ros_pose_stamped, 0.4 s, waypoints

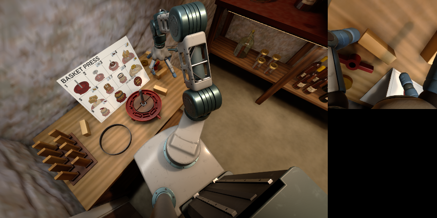R 565 -198 85, -5 0 -100, -21 98 1, 105, tips 0 -62 157, 124 0 138, 0 62 157, -124 0 138. Base. Camera -3 129 738, 40 -25 -88, -52 -85 0
pose: {position: {x: 0.5652, y: -0.1976, z: 0.0849}, orientation: {x: 0.106, y: -0.994, z: 0.000, w: 0.025}}
gripper: {position: 0.1052}
thumb: {thumb_x: 0.0000, thumb_y: -0.0618, thumb_z: 0.1572}
index: {index_x: 0.1239, index_y: 0.0000, index_z: 0.1377}
middle: {middle_x: 0.0000, middle_y: 0.0624, middle_z: 0.1573}
ring: {ring_x: -0.1238, ring_y: 0.0000, ring_z: 0.1380}
base: {forward: 0.0000, left: 0.0000, turn_left: 0.000}

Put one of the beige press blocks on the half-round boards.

pose: {position: {x: 0.5713, y: -0.2010, z: 0.0760}, orientation: {x: 0.132, y: -0.991, z: 0.003, w: 0.021}}
gripper: {position: 0.1050}
thumb: {thumb_x: 0.0000, thumb_y: -0.0615, thumb_z: 0.1575}
index: {index_x: 0.1231, index_y: 0.0000, index_z: 0.1380}
middle: {middle_x: 0.0000, middle_y: 0.0623, middle_z: 0.1572}
ring: {ring_x: -0.1242, ring_y: 0.0000, ring_z: 0.1376}
